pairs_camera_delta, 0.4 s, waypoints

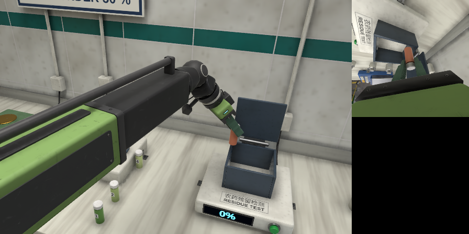R 192 40 863, 56 61 56, -33 -45 83, 27. Camera 651, 3 -88 -47

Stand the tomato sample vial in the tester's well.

position x=+59 y=+22 z=-39 rotation rx=+0.6 ry=-6.1 rz=-3.4 grip=-10
